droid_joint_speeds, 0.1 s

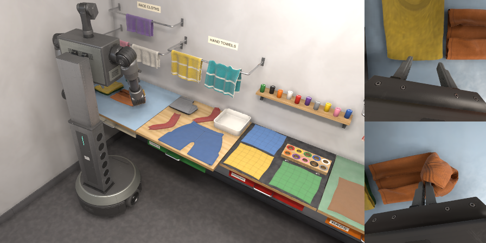R joints 13 1 -43 106 7 -109 41, 425 -47 898, 17 -3 -99, -7 -100 1, 4. L joints -15 -6 -1 127 38 -92 -59, 358 257 879, 35 -12 -93, -33 -95 -1, 60. Torso joints 880. Base. Camera -1274 -1285 2112, 73 34 -60, 44 -90 3

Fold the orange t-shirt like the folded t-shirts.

[-0.06, 0.13, 0.05, 0.14, 0.04, -0.02, 0.09, 0.97, 0.09, 0.05, -0.17, -0.10, -0.14, 0.00, 0.14, 0.46, 0.000, 0.000, 0.000, 0.18]
